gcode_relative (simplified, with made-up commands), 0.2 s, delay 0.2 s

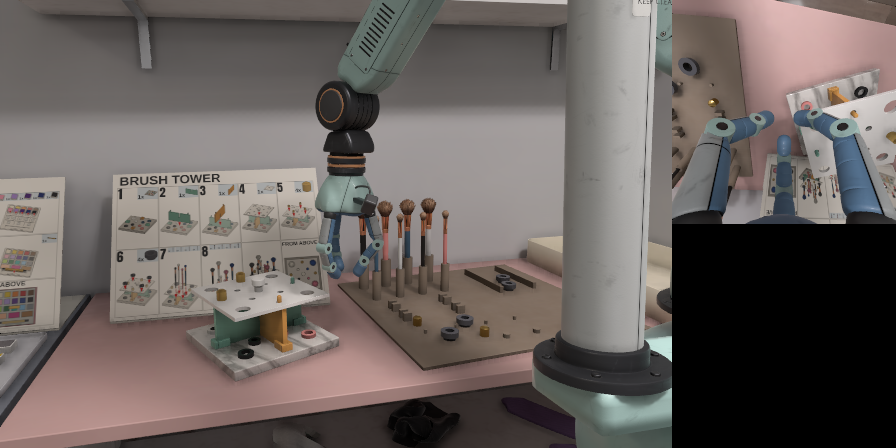R 402 290 136, -1 4 -100, 36 93 3, 28, tips 0 -22 146, 19 11 146, -19 11 146. Base. Camera -365 461 369, 96 -20 -20, -21 -98 -2

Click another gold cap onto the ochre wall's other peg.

G91 G1 X-4.8 Y-47.7 Z-4.6 A-0.1 B0.8 C-7.2 S27.9
